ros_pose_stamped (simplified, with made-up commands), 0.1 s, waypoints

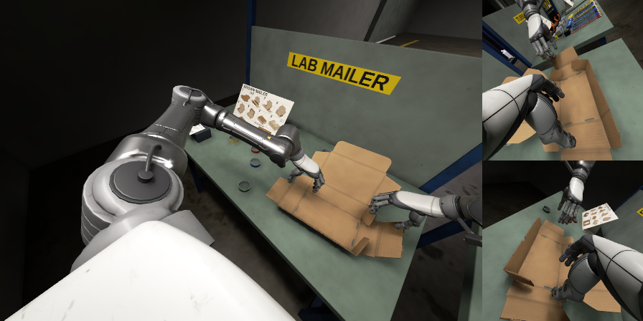R 628 -138 1033, -1 -1 -100, 14 99 -1, 56, tips 13 16 134, 25 89 135, 6 88 135, -11 87 131. L 572 141 1014, 1 0 -100, -39 92 0, 84, tips 10 -1 134, 25 -101 136, 7 -101 136, -12 -101 131. Base. Camera 116 56 1562, 50 48 -72, 69 -73 0
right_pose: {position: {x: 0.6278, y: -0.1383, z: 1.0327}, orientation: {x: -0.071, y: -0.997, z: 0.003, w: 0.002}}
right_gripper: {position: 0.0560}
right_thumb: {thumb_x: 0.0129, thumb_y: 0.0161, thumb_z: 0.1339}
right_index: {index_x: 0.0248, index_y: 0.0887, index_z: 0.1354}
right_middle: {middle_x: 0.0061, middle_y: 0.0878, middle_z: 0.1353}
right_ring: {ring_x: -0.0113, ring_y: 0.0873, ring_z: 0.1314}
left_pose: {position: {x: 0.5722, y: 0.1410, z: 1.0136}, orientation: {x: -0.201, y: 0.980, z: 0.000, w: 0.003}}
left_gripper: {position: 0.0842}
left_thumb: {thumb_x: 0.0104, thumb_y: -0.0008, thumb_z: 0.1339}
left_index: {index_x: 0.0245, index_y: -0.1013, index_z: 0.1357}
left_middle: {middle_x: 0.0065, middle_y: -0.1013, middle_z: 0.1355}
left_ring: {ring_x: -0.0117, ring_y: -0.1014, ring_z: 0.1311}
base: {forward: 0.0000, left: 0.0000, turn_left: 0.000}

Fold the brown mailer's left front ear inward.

right_pose: {position: {x: 0.6261, y: -0.0693, z: 1.0156}, orientation: {x: -0.086, y: -0.996, z: -0.001, w: 0.000}}
right_gripper: {position: 0.0561}
right_thumb: {thumb_x: 0.0126, thumb_y: 0.0150, thumb_z: 0.1338}
right_index: {index_x: 0.0248, index_y: 0.0867, index_z: 0.1354}
right_middle: {middle_x: 0.0061, middle_y: 0.0868, middle_z: 0.1353}
right_ring: {ring_x: -0.0114, ring_y: 0.0871, ring_z: 0.1314}
left_pose: {position: {x: 0.5326, y: 0.2026, z: 1.0163}, orientation: {x: -0.234, y: 0.972, z: 0.028, w: -0.009}}
left_gripper: {position: 0.0841}
left_index: {index_x: 0.0245, index_y: -0.1015, index_z: 0.1357}
left_middle: {middle_x: 0.0065, middle_y: -0.1014, middle_z: 0.1356}
base: {forward: -0.0004, left: -0.0006, turn_left: 0.000}
